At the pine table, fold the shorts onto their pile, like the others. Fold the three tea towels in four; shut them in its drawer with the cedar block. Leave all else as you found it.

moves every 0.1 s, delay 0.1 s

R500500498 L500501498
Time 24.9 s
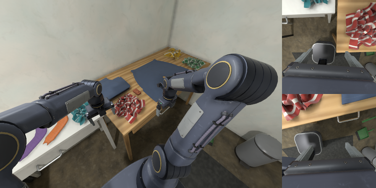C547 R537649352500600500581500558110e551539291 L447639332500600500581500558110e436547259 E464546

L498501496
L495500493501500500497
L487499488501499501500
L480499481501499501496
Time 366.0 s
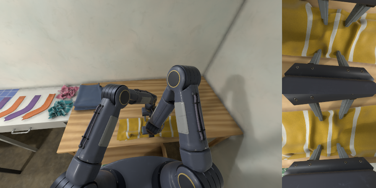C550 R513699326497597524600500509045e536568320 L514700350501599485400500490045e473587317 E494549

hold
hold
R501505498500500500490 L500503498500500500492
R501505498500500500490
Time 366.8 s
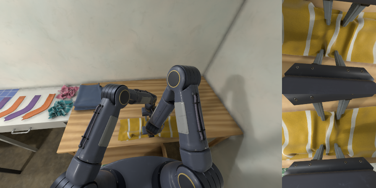C550 R513699326497597524600500510036e536567320 L514700350501599485400500490029e473587317 E494549

R501505498500500500500
R501505498500500500504
hold
hold
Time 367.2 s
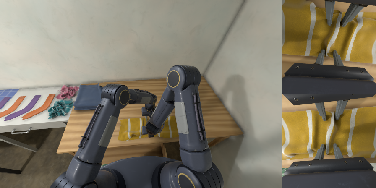C550 R513699326497597524600500510030e536567319 L514700350501599485400499490029e473587316 E494549

R501505498500500500490 L500503498500500499492
R501505498500500500490
R501505498500500500490
hold
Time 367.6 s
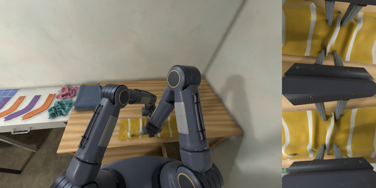C550 R513699326497597524599500510021e536568320 L514700350502599485401500490029e473587317 E494549

hold
hold
R500505498500501499492 L500503498500501500492
hold
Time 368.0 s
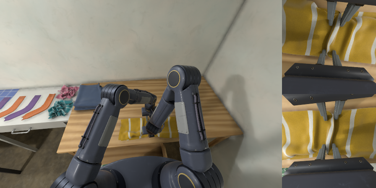C550 R513699326498597525600500510021e536568320 L514700350501599485400500490014e473587317 E494549

hold
hold
hold
hold
R501505498499500500492 L500503499500500500493
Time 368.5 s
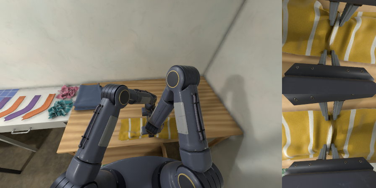C550 R513699326498597525600500509015e535567320 L514700350501599485400500491014e473587317 E494549

R501505498499500500492
R502504498500500500500
hold
hold
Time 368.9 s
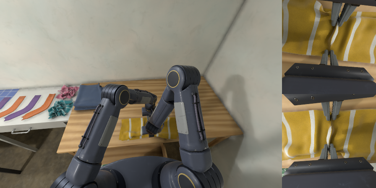C550 R513699327497597525600500510008e536568320 L514700350501599485400500491007e473587317 E494549

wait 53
R501503497 L499501498
R501500497 L499498499
R502494497 L499493499500500500495
R501489497 L499487499
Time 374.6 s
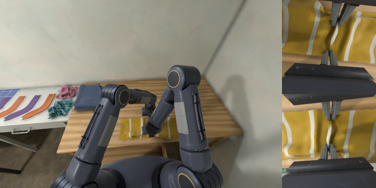C550 R513699326497597524600500509007e536566318 L514699350501599484400500491005e473586316 E494549

R501485497 L500482498
R500482497e494481483 L499480499
R501481498 L499479499
R501482497 L499480499
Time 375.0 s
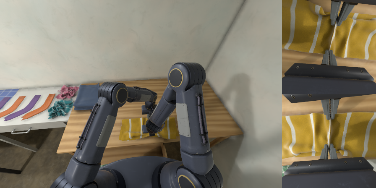C550 R513692326498597524600500509007e535558311 L514692350501599484400500491002e471581314 E494549

R501484496 L499482499
R500487496 L499484499e499499500
R500492497499500499500 L499488499e501502501
R501497497 L499493499
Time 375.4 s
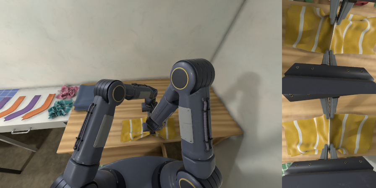C550 R513684326498597524600500509007e532551302 L514684350501599484400500490002e470577312 E494549

hold
hold
L500501498
R501503496
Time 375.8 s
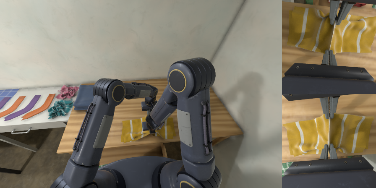C550 R514683326498597524600500509007e531550300 L514683350501599484400500491002e470576312 E494549

hold
hold
hold
R501501497 L499498499
R501497497 L499494499
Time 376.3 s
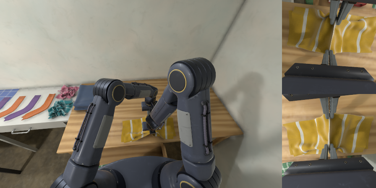C550 R514683326498597524600499509007e531549300 L514683350501599484400500491002e470576312 E494549

R501491497 L499487498
R500485497 L499482498
R500479498501500500500 L499477498501500500500
R501475498 L499474499
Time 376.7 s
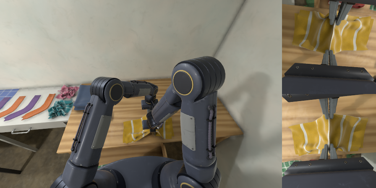C550 R514677326498597524600500509007e532546295 L513677350501599485400500491002e469573311 E494549

R501473498 L499472499501500500500
R500474498 L499472499
R500474499 L498473499
R500475499 L498474499501500500500
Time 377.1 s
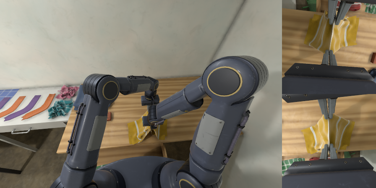C550 R514664326498597524600500509007e551540287 L513664351501599486400500491002e466566307 E494549

R500476499 L498475499
R499477499 L499476498
R499477499 L498477499
R499477499 L498477499
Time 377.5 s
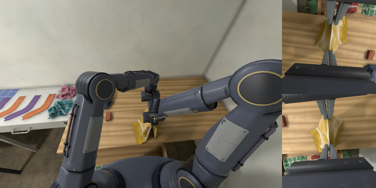C550 R514654326498597524600500510007e559538280 L513654351501599487400500491002e463561303 E494549

R500477499 L498477499501500500500
R500478499 L498477499
R499479499 L498479499
R499482499 L498482499
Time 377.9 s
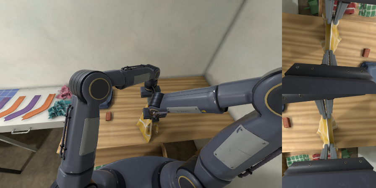C550 R514645327498597524600500509007e564537274 L512644351501599488400500490002e462558301 E494549

R499488499 L499488498e504503502
R500493499 L499493498
hold
R499499498 L499499499
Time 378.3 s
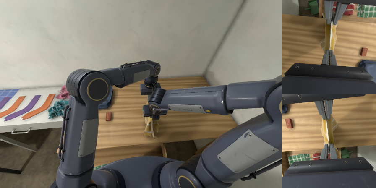C550 R514641327498597524600500509007e566537271 L512641351501599487400500491002e462557299 E494549

hold
hold
hold
hold
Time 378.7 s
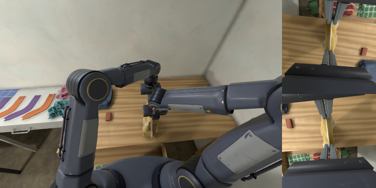C550 R514641327498597524600500509007e566537271 L512641351501599487400500491002e462557299 E494549

hold
R499500499
hold
hold
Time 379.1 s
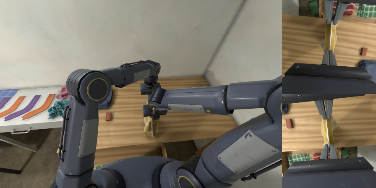C550 R514641327498597524600500509007e566537271 L512641351501599487400500491002e462557299 E494549

hold
hold
hold
hold
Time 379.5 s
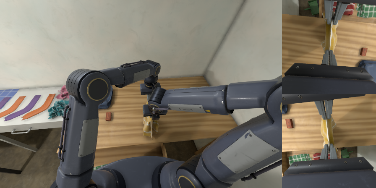C550 R514641327498597524600500509007e566537271 L512641351501599487400500491002e462557299 E494549

hold
hold
hold
hold
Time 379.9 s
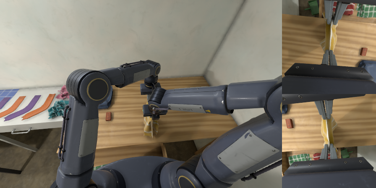C550 R514641327498597524600500509007e566537271 L512641351501599487400500491002e462557299 E494549

hold
hold
hold
hold
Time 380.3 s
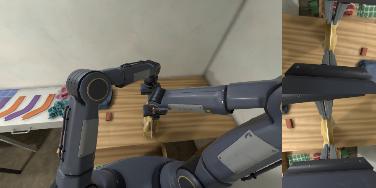C550 R514641327498597524600500509007e566537271 L512641351501599487400500491002e462557299 E494549

hold
hold
hold
hold
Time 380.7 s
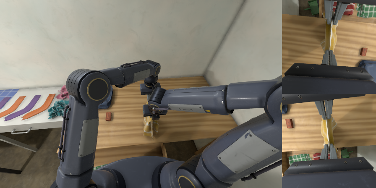C550 R514641327498597524600500509007e566537271 L512641351501599487400500491002e462557299 E494549

hold
hold
hold
hold
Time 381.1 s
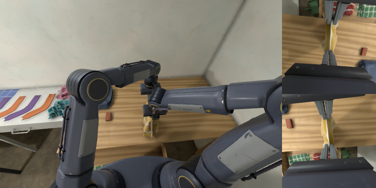C550 R514641327498597524600500509007e566537271 L512641351501599487400500491002e462557299 E494549

hold
hold
hold
hold
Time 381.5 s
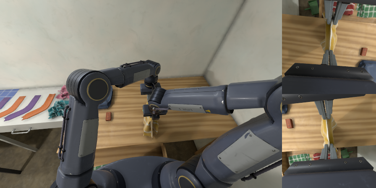C550 R514641327498597524600500509007e566537271 L512641351501599487400500491002e462557299 E494549

hold
hold
hold
B497500500
B488500500
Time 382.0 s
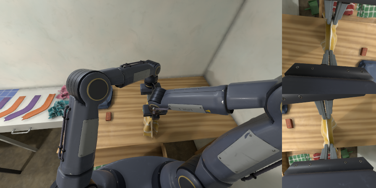C550 R514641327498597524600500509007e566537271 L512641351501599487400500491002e462557299 E494549

R499500497 B474500500
L499499495501500500500 B461500500
L500499495 B451500501
B443500501
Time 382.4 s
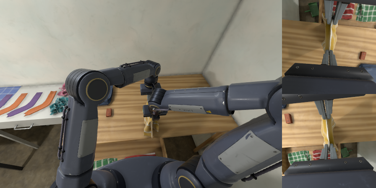C550 R514641326498597524600500509007e566537273 L512640350501599488400500491002e462556301 E494549

B435501501
B432501500
B431501500
L499500498 B435500500
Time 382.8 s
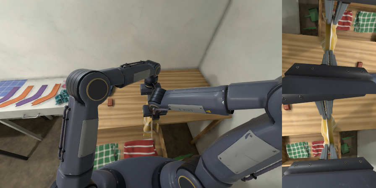C550 R514641327498597524600500509007e566537272 L512640351501599488400500491002e462556300 E494549

B439500501
B446500501
B456500500
B466500500
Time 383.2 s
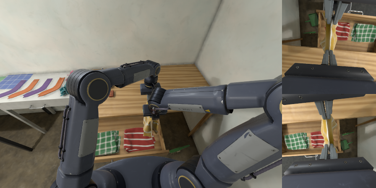C550 R514640328498597525600500509007e565538276 L512640352501599488400500491002e461557304 E494549

R498505507499500500500 B475500500
hold
hold
hold
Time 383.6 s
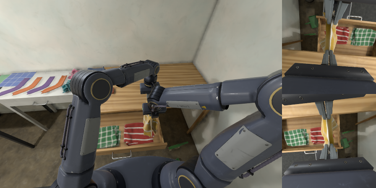C549 R513641331498597524600500509007e564538278 L511641355501599488400500490002e462559306 E494549

hold
hold
hold
hold
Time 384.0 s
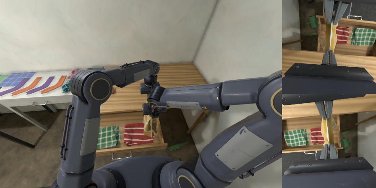C549 R513641331498597524600500509007e564538278 L511641355501599488400500491002e462559305 E494549

hold
hold
hold
hold
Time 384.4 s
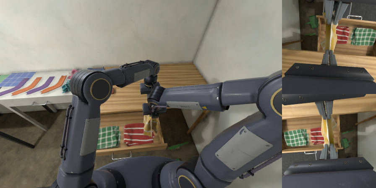C550 R513641331498597524600500509007e564538278 L511641355501599488400500491002e462559305 E494549

hold
hold
hold
hold
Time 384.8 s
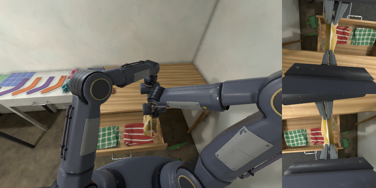C550 R513641331498597524600500509007e564538278 L511641355501599488400500491002e462559305 E494549

hold
hold
hold
hold
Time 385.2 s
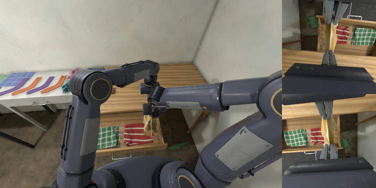C550 R513641331498597524600500509007e564538278 L511641355501599488400500491002e462559305 E494549

hold
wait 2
R499504499 L499504499
R500508500 L499508500
R500515500 L500515501
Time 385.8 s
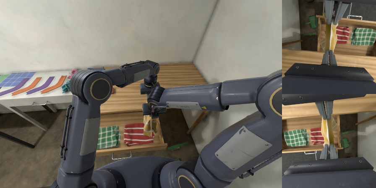C549 R513642331498597524600500509007e564538278 L511642355501599488400500491002e462559305 E494549

R500520501 L501520501
R502526502 L502526501
R503529502 L502528502
R505529501 L504530501
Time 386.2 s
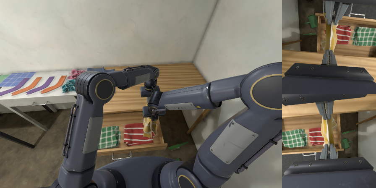C549 R514651332498597524600500509007e561539284 L512651356501599488400500491002e464562308 E494549

R507526500 L506526501
R511523499 L510523500
R514520500 L514520500
R516517501 L517517501
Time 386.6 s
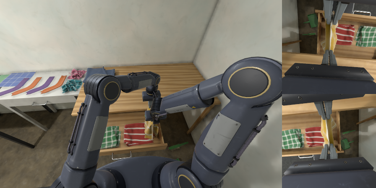C550 R519662332498597524600500509007e557542292 L516662356501599488400500491002e468569312 E494549

R517515501 L518514501
R517513500 L517512501
R515510500 L515510500
R511507500 L511507500
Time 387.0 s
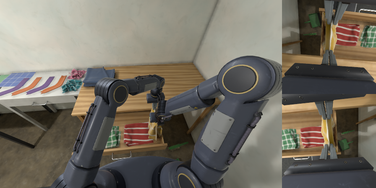C550 R525667333498597524600500509007e557543294 L523667357501599488400500491002e472574313 E494549

R507504500 L506504500
L502502499
hold
hold
